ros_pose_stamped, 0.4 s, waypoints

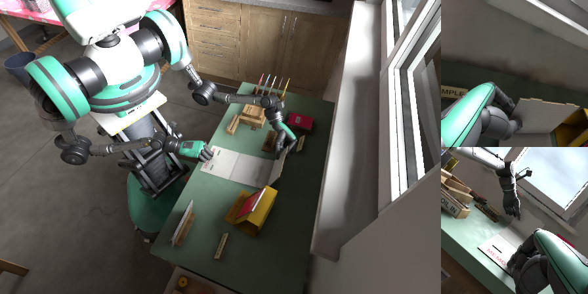R 367 98 13, 45 33 -83, 68 47 56, 0, tips 21 44 80, 19 45 123, 6 44 75, -10 40 66, -22 39 60. L 602 255 74, 30 -78 -55, -83 -50 26, 0, tips 14 -36 124, 23 -48 125, 7 -49 123, -10 -40 60, -21 -39 55. Base. Camera 821 -292 843, -44 44 -79, 73 68 -2
right_pose: {position: {x: 0.3669, y: 0.0983, z: 0.0132}, orientation: {x: 0.442, y: 0.847, z: 0.263, w: 0.131}}
right_gripper: {position: 0.0000}
right_thumb: {thumb_x: 0.0207, thumb_y: 0.0439, thumb_z: 0.0802}
right_index: {index_x: 0.0185, index_y: 0.0447, index_z: 0.1235}
right_middle: {middle_x: 0.0060, middle_y: 0.0437, middle_z: 0.0745}
right_ring: {ring_x: -0.0097, ring_y: 0.0397, ring_z: 0.0663}
right_little: {little_x: -0.0225, little_y: 0.0385, little_z: 0.0600}
left_pose: {position: {x: 0.6019, y: 0.2547, z: 0.0744}, orientation: {x: 0.794, y: -0.378, z: 0.345, w: 0.328}}
left_gripper: {position: 0.0000}
left_thumb: {thumb_x: 0.0136, thumb_y: -0.0358, thumb_z: 0.1245}
left_index: {index_x: 0.0230, index_y: -0.0479, index_z: 0.1248}
left_middle: {middle_x: 0.0066, middle_y: -0.0495, middle_z: 0.1228}
left_ring: {ring_x: -0.0096, ring_y: -0.0396, ring_z: 0.0604}
left_little: {little_x: -0.0206, little_y: -0.0392, little_z: 0.0548}
base: {forward: 0.0000, left: 0.0000, turn_left: 0.000}

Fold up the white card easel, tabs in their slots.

right_pose: {position: {x: 0.3657, y: 0.0981, z: 0.0071}, orientation: {x: 0.445, y: 0.848, z: 0.256, w: 0.132}}
right_thumb: {thumb_x: 0.0207, thumb_y: 0.0437, thumb_z: 0.0806}
right_index: {index_x: 0.0200, index_y: 0.0351, index_z: 0.1184}
right_middle: {middle_x: 0.0065, middle_y: 0.0440, middle_z: 0.0746}
right_ring: {ring_x: -0.0098, ring_y: 0.0397, ring_z: 0.0662}
right_little: {little_x: -0.0222, little_y: 0.0387, little_z: 0.0602}
left_pose: {position: {x: 0.5590, y: 0.2418, z: 0.1144}, orientation: {x: 0.672, y: -0.537, z: 0.419, w: 0.290}}
left_thumb: {thumb_x: 0.0194, thumb_y: -0.0648, thumb_z: 0.1116}
left_index: {index_x: 0.0212, index_y: -0.0417, index_z: 0.1214}
left_middle: {middle_x: 0.0053, middle_y: -0.0434, middle_z: 0.1194}
left_ring: {ring_x: -0.0096, ring_y: -0.0405, ring_z: 0.0569}
left_little: {little_x: -0.0209, little_y: -0.0397, little_z: 0.0525}
base: {forward: -0.0003, left: -0.0005, turn_left: 0.000}
